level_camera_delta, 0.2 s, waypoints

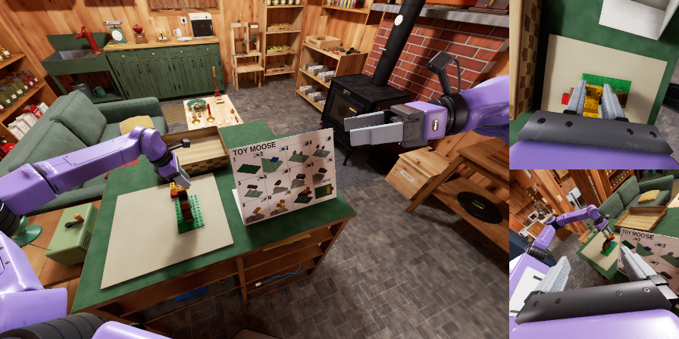R 197 209 325, -92 33 20, 30 30 91, 94. L -260 531 481, 29 95 11, 37 0 -93, 30. Base. Camera 1522, 0 70 71, 100 0 0

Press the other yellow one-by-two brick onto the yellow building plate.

R500500500 L501501499500500500470 B500500500
